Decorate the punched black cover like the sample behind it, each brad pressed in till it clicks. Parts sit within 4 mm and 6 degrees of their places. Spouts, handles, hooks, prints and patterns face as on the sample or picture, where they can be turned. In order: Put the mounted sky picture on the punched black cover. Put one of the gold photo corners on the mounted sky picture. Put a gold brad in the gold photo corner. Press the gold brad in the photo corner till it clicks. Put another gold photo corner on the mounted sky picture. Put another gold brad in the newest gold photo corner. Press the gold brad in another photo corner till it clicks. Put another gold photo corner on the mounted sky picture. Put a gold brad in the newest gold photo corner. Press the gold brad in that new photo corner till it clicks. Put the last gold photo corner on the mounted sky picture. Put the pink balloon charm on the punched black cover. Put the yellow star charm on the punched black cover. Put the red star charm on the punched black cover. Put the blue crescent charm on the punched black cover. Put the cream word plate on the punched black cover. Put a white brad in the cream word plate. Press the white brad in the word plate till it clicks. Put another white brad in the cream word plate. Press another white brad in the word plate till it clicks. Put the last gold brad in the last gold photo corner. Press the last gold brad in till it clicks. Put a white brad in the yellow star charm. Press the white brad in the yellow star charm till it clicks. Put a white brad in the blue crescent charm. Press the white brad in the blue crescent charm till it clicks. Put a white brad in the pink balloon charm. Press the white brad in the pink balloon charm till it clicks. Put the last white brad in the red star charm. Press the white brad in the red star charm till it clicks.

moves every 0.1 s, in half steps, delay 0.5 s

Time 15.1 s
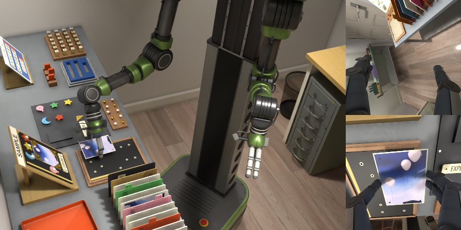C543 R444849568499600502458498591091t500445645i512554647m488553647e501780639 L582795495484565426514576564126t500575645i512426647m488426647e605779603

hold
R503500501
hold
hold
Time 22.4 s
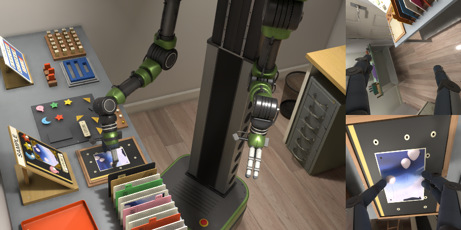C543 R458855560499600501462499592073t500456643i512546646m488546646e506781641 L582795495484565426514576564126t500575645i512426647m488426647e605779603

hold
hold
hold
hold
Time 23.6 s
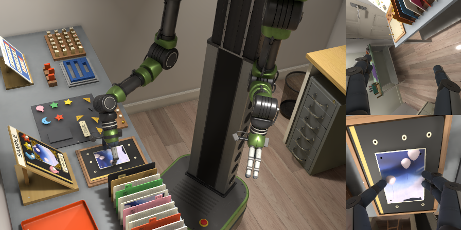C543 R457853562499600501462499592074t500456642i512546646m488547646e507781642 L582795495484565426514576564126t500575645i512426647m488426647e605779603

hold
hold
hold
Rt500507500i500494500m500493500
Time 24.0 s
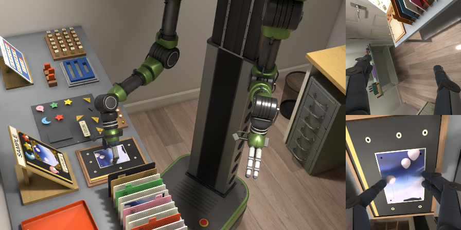C543 R457855564497600501461498592074t500456642i512546646m488547646e508781644 L582795495484565426514576564126t500575645i512426647m488426647e605779603

Rt500499500i500500501m500500499
Rt500498502i500502500m500502501
Rt500497503i500503500m500503501
Rt500496503i500505500m500505501
Rt500491501i500508500m500507500
Rt500486500i500510500m500509500
Rt500486500i500506500m500506500
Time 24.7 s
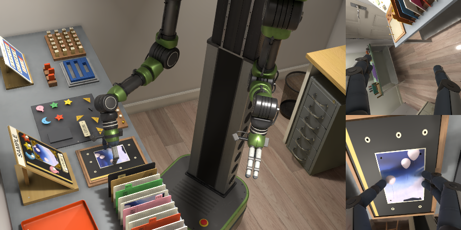C543 R457855564497600501461498592074t500455642i512546647m488547645e508781644 L582795495484565426514576564126t500575645i512426647m488426647e605779603

Rt500493500
Rt500500501
Rt500503500
hold
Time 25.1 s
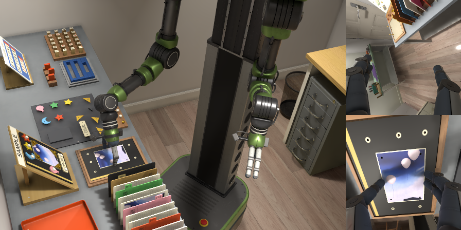C543 R457855564498600501461498592087t500449645i512553647m488553646e508781644 L582795495484565426514576564126t500575645i512426647m488426647e605779603

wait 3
R501492502t500508500i500492500m500491500
R501484502t500512500i500489500m500488500
R501478502500502500500t500512500i500489500m500488500
R500474504500504500500t500512493i500489494m500488493
R494474516500510500500t500512488i500489489m500488488
R490476529497516499500t500512485i500487485m500488485
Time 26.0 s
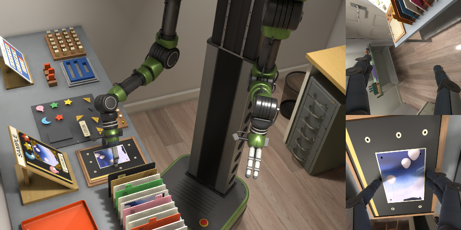C543 R457855564498600501461498592098t500442645i512557647m488557647e508781644 L582795495484565426514576564126t500575645i512426647m488426647e605779603

R485482547497526499500t500511490i500489489m500489490
R480488560497534499500t500511495i500489494m500490495
R474494572497544499500t500510498i500490498m500490499
R472498580497550499500t500512499i500488499m500489499
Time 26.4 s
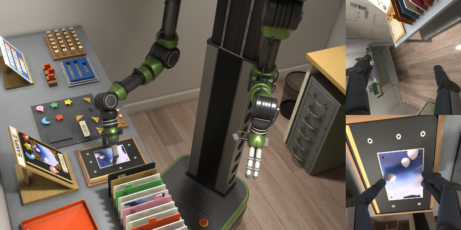C543 R457852564498600501462498592071t500455644i512544646m488543645e508781644 L582795495484565426514576564126t500575645i512426647m488426647e605779603

R471500583496554500500t500507497i500495498m500495498
R472500582496556500500t500503500i500497500m500497500
R473498579496556500500t500504498i500497499m500497499
R473498577496558500500t500513493i500490496m500490496
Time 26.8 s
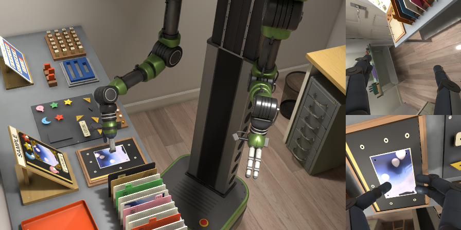C543 R455849570498600500473499596041t500470630i512529631m488528631e512782648 L582795495484565426514576564126t500575645i512426647m488426647e605779603

R473498577496558500500t500502500i500498500m500499500
R473500577496558502500t500507497i500493498m500493498
R473500579496556502500t500494505i500503503m500503503
R472500582496556502500m500502502
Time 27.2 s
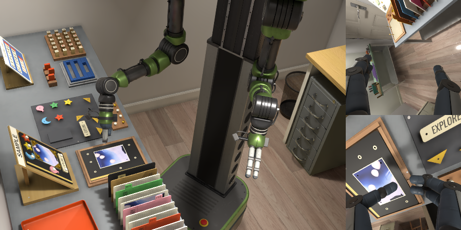C543 R450849583499600498502502600022t500480628i512520630m488520630e519781654 L582795495484565426514576564126t500575645i512426647m488426647e605779603

R471500583496554502500
R469502583497552504500
R473506577497546504500
R476514571499536503500
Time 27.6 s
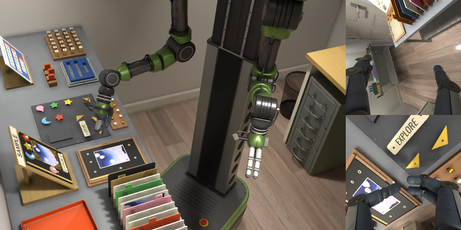C543 R446849595498600496534505594011t500487626i512514629m488515629e526780657 L582795495484565426514576564126t500575645i512426647m488426647e605779603

R480520556499524503500
R486526544
R490524531
R494518520
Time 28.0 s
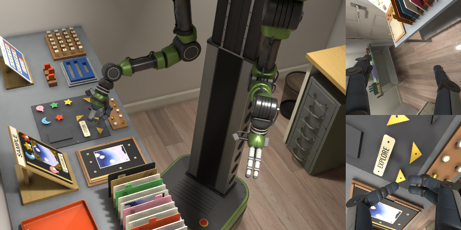C543 R441849608496600494561507579017t500482630i512517631m488516630e532779657 L582795495483565426514576564126t500575645i512426647m488426647e605779603

R496510511
hold
hold
hold
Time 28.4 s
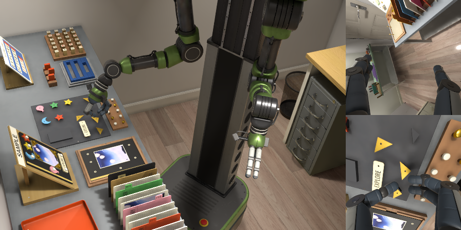C543 R437851618494600494573509568017t500482630i512517631m488516630e535779655 L582795495484565426514576564126t500575645i512426647m488426647e605779603

hold
hold
hold
R499512503
